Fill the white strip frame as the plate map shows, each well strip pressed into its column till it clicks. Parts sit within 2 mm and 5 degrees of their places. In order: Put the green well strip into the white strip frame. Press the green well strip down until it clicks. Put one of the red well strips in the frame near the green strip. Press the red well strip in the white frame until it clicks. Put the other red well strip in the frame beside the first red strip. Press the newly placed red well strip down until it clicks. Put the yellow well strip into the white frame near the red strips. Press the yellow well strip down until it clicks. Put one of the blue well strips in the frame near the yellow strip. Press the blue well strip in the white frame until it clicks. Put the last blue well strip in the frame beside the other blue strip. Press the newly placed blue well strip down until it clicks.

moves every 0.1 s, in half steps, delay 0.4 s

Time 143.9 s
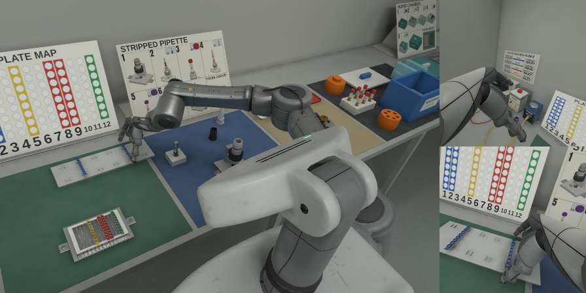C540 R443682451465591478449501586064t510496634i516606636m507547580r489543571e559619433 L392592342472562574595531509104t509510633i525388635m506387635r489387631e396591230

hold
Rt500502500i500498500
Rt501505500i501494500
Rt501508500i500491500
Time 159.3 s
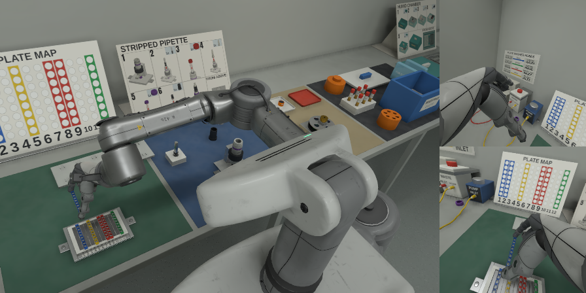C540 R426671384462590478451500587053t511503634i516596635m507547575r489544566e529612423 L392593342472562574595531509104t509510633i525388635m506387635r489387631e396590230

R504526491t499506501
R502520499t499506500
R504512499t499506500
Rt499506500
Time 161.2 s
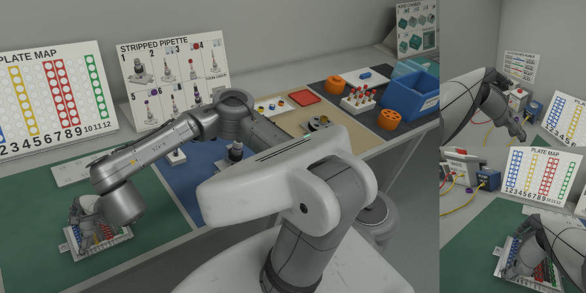C540 R430682368465591479451501587053t511503634i516596635m507547574r489544565e520617417 L392593342472562574595531509104t509510633i525388635m506387635r489387631e396590231

Rt499506500
Rt499506500
Rt499506500
Rt499506500
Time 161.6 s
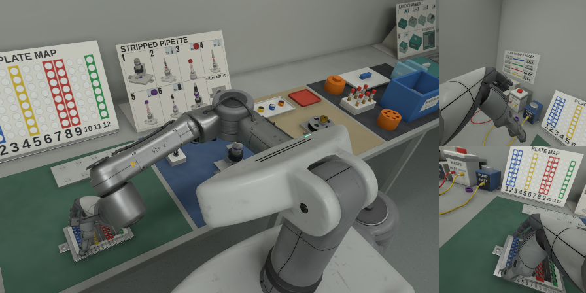C540 R430683369465591479451501587053t511503634i516596635m507547574r489544565e520617417 L392592342472562574595531509104t509510633i525388635m506387635r489387631e396590231

Rt499506501
R502500499t499506501
Rt499506501
Rt499506500
Rt499506500
Rt499506500
Rt499505500i500496500
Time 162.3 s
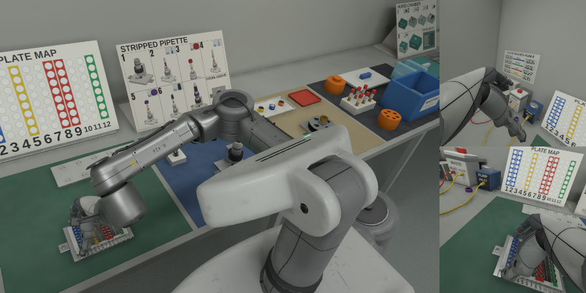C540 R430683369465591479451501587053t511503634i516596635m507547574r489544565e520617417 L392592342472562574595531509104t509510633i525388635m506387635r489387631e396590231

Rt500502500i500499500
Rt500499500i500501500
hold
Rt500499500i500501500
Rt500499500i500501500
Rt499497500i500504500
Rt499493500i500509500m500500502r500500502
Rt499493500m500500504r500499504
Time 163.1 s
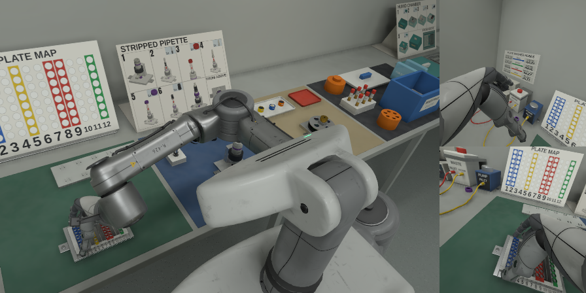C540 R430683369465591479451501587055t511501634i516597635m507547574r489544565e520617417 L392592342472562574595531509104t509510633i525388635m506387635r489387631e396590231

Rt500497500m500500505r500499505
Rt500501500
Rm500500502r500500502
R502496499
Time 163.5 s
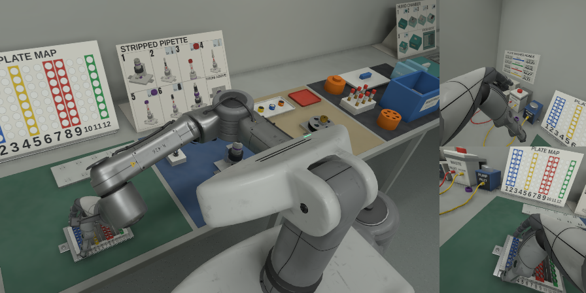C540 R430683369465591479451501587061t510497634i516602635m507547574r489544566e520617417 L392592342472562574595531509104t509510633i525388635m506387635r489387631e396590231

R502486499499500498500t500501500m500500501r500500501
R503474497498500494500
R510472485497500488500
R520476467496500485500
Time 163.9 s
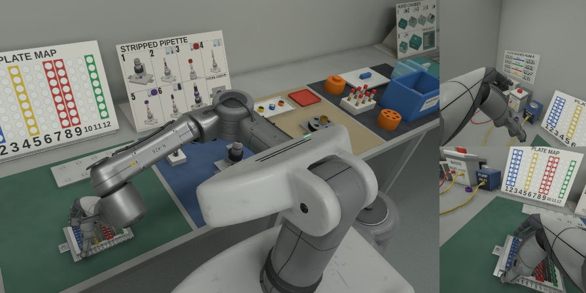C540 R430683369465591479451501587066t510495634i516607635m507547579r489543571e520617417 L392592342472562574595531509104t509510633i525388635m506387635r489387631e396590231

R526484453495500481500
R528490446495500481500
R523498458496498487500
R515502473498498492500
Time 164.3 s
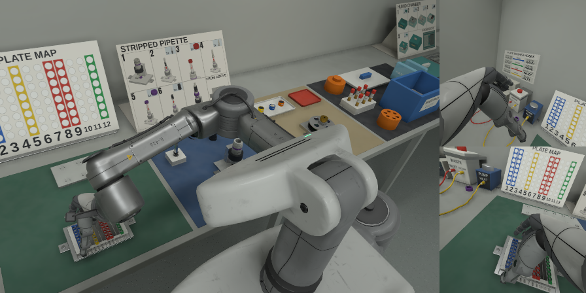C540 R431679367470593477451505587065t510496634i516607635m507547580r489543571e519614416 L392592342472562574595531509104t509510633i525388635m506387635r489387631e396590231

R509506489499500496500
R505508496
R502512499
R502514499
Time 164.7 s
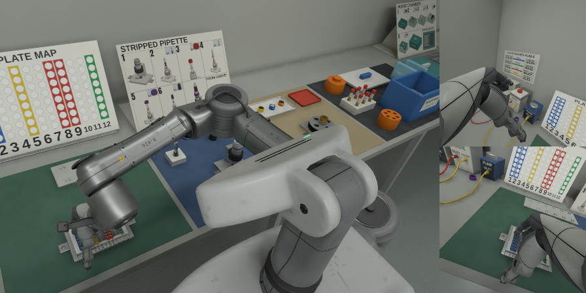C540 R436678358480595475452513587065t510496634i516607635m507547580r489543571e515612413 L391592341472562574595531509104t509510633i525388635m506387635r489387631e396590231

R502516499i500499501
R500520500
R500520500
hold
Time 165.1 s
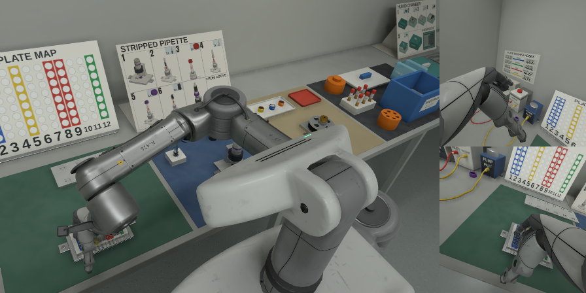C540 R436679357481595475452514587065t510496634i516607635m507547580r489543571e514613412 L392592342472562574595531509104t509510633i525388635m506387635r489387631e396590231

hold
hold
R502506499t500498500i500504499
R502492499t499494500i500508498
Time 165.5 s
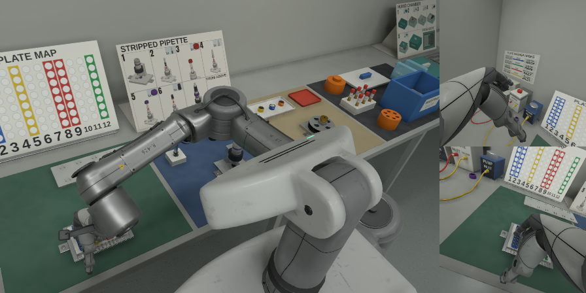C540 R437680357480595477452511587064t510496634i516605636m507547580r489543571e513613411 L392592341472562574595531509104t509510633i525388635m506387635r489387631e396590231

R502470499t499494499i500510497e505496505
R504446499i500506498
R508426500i500501500
R514414504i500498501
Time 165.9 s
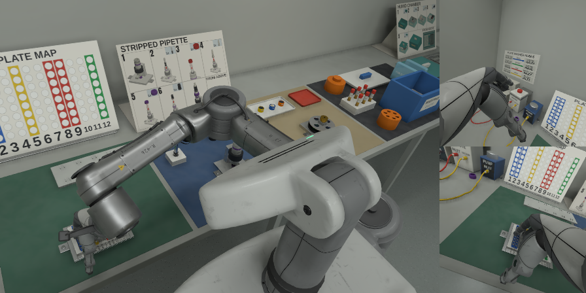C540 R437680357480595477452511587066t510495634i516606636m507547580r489543571e513612411 L392593342472562574595531509104t509510633i525388635m506387635r489387631e396590231

R527408513
R543410527
R566432542
R581458550
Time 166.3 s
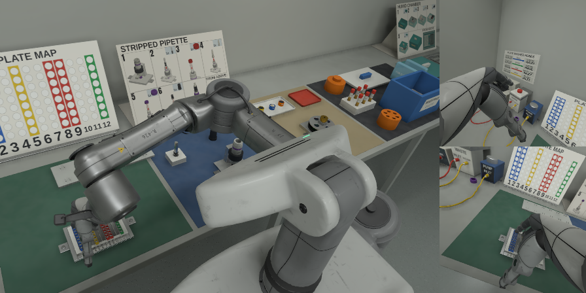C540 R437669357481595475452514587075t509490633i516614634m507547580r489543571e515608412 L392592342472562574595531509104t509510633i525388635m506387635r489387631e396590231

R583482549
R575494543
R558500536
R545500527
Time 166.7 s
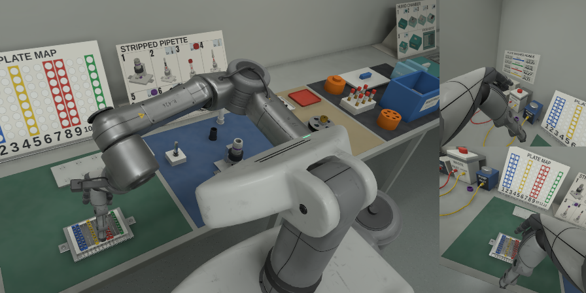C540 R447653363481595475452514587074t509490633i516612634m507547580r489543571e524597418 L392592342472562574595531509104t509510633i525388635m506387635r489387631e396590231

R532500516
R519500509
R510500506
hold
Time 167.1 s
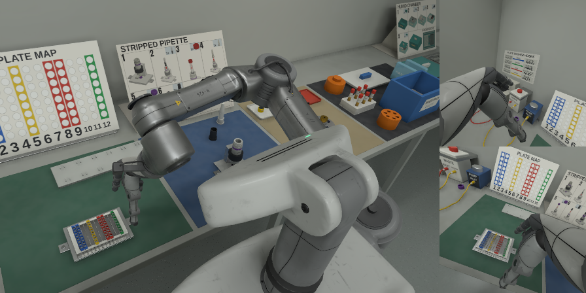C540 R460652372481595474452514587074t509490633i516612634m507547580r489543571e540596426 L392592342472562574595531509104t509510633i525388635m506387635r489387631e396591230

R504500501
hold
R504498499
hold
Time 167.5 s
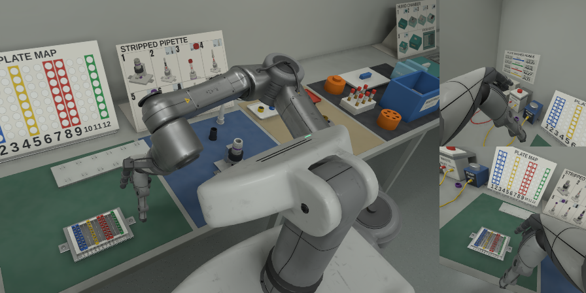C540 R464652374481595474452514587074t509490633i516612634m507547580r489543571e545596427 L392592342472562574595531509104t509510633i525388635m506387635r489387631e396591230

hold
hold
hold
hold
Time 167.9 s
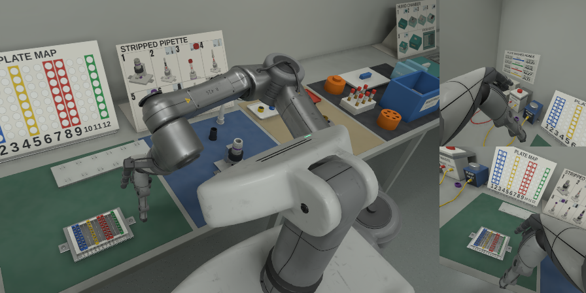C540 R464652374482595474452514587074t509490633i516612634m507547580r489543571e545596428 L392592342472562574595531509104t509510633i525388635m506387635r489387631e396590231

hold
hold
hold
hold
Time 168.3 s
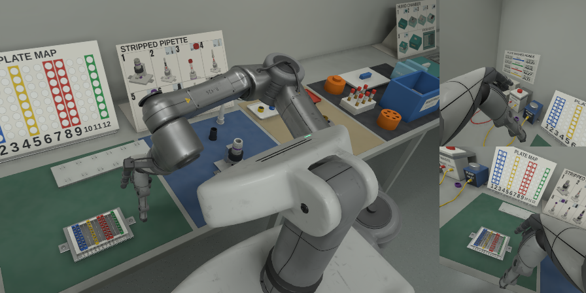C540 R464652374482595474452514587074t509490633i516612634m507547580r489543571e545596428 L392592342472562574595531509104t509510633i525388635m506387635r489387631e396590231

done
